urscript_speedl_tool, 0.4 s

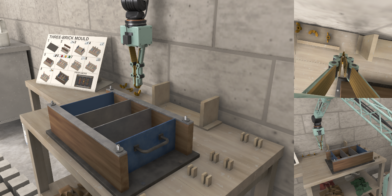R -47 338 1120, 1 100 0, 69 0 -73, 4. Base. Camera 448, -1 35 94, 100 2 0

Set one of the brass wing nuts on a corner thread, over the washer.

speedl(in_tool([-0.175, 0.011, -0.132, 0.00, -0.01, 0.00]), a=5)
rq_move(255)
set_base([0.000, 0.000, 0.000])
